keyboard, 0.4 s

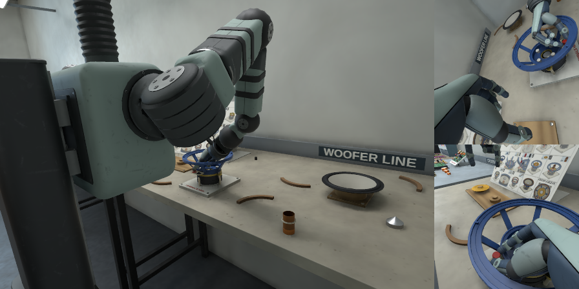R -89 268 811, -74 67 7, 19 11 98, 5, tips 13 25 105, 14 47 105, 5 37 57, -8 35 50. L -169 178 996, 0 100 -7, -99 1 14, 38, tips 13 -4 105, 13 -74 105, 5 -37 63, -9 -33 55. Base. Camera 351, -2 23 97, 100 7 0

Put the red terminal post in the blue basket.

R> r2 z9 thumb 0 -3 0 index 0 9 -1 middle 0 0 2 ring 0 -1 5 L> d46 f11 w7 k5 q16 x21 thumb 0 -10 0 index 0 10 0
